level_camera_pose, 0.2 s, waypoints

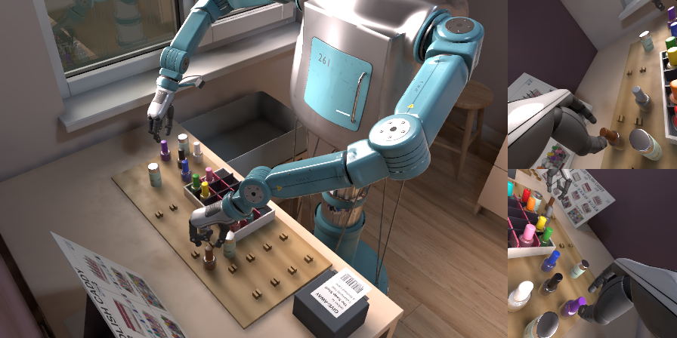R -262 817 1123, -3 100 -4, -47 -5 -88, 16, tips 15 25 125, 15 69 126, 6 43 74. L -96 816 707, -5 100 0, 100 5 -2, 17, tips 15 -24 125, 15 -69 126, 6 -43 74. Base. Camera 922, 1 64 76, 100 -1 0
R434704531497600496453495412016t500500500i500500500m500500500 L476704427495600500600505498017t500500500i500500500m500500500 B500500500

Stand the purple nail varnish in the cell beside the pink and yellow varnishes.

R435705531497600496453495412015t500503500i500497500
